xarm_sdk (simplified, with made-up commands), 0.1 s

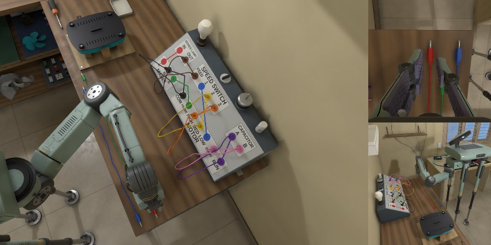R 551 -227 88, 0 -24 -97, -100 0 0, 21. Base. Camera 531 -303 1008, 26 31 -91, 88 -46 10
arm.set_servo_cartesian([551.4, -226.6, 88.3, -180.0, -14.0, -90.3])
arm.set_gripper_position(149)
base.move(0.0, 0.0, 0.0)

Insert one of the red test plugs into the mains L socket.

arm.set_servo_cartesian([550.1, -227.1, 76.4, -180.3, -14.0, -90.1])
